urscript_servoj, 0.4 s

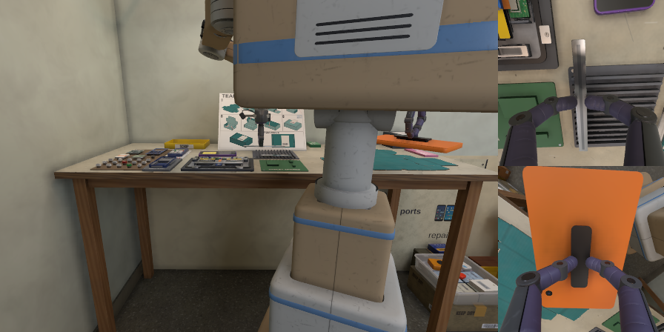R joints 112 19 -116 117 -64 9 36, 333 -165 939, 0 0 -100, -87 50 0, 10, tips 0 -13 144, 0 14 145. L joints 89 44 -107 90 -72 -2 -21, 408 345 848, 1 0 -100, 92 40 1, 8, tips 0 13 130, 0 -12 131. Torso joints 522. Base. Camera -552 -9 1029, 89 38 -25, 39 -92 1
servoj([1.9534, 0.3267, -2.0235, 2.0456, -1.1231, 0.1563, 0.6302]) # right
rq_move(235) # right
set_thumb([0.000, -0.013, 0.144]) # right
set_index([0.000, 0.014, 0.145]) # right
servoj([1.5507, 0.7611, -1.8614, 1.5663, -1.2492, -0.0375, -0.3591]) # left
rq_move(239) # left
set_thumb([0.000, 0.013, 0.130]) # left
set_index([0.000, -0.012, 0.131]) # left
set_torso([0.522])
set_base([0.000, 0.000, 0.0000])

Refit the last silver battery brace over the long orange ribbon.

servoj([1.9427, 0.3235, -2.0299, 2.0391, -1.1190, 0.1464, 0.6259]) # right
rq_move(255) # right
set_thumb([0.000, 0.023, 0.119]) # right
set_index([0.000, -0.035, 0.103]) # right
servoj([1.5434, 1.0656, -1.8903, 1.9152, -1.2379, -0.1428, -0.3348]) # left
rq_move(255) # left
set_thumb([0.000, 0.004, 0.125]) # left
set_index([0.000, 0.001, 0.124]) # left
set_torso([0.526])
